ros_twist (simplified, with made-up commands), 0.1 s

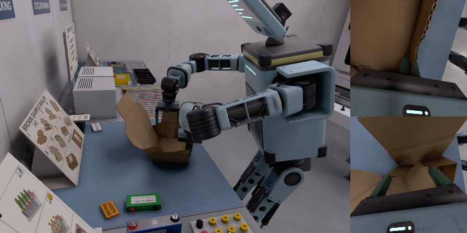R 475 -131 95, 2 -1 -100, -100 1 -2, 98. L 359 43 20, 1 0 -100, -100 1 -1, 3. Base. Camera 414 1043 647, 2 -92 -40, -100 -4 5

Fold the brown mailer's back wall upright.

right_twist: {linear: {x: -0.065, y: 0.005, z: -0.005}, angular: {x: 0.00, y: 0.00, z: 0.00}}
right_gripper: {position: 0.082}
left_twist: {linear: {x: 0.000, y: 0.000, z: 0.000}, angular: {x: 0.00, y: 0.00, z: 0.00}}
left_gripper: {position: 0.000}
cmd_vel: {linear: {x: 0.000, y: 0.000}, angular: {z: 0.00}}
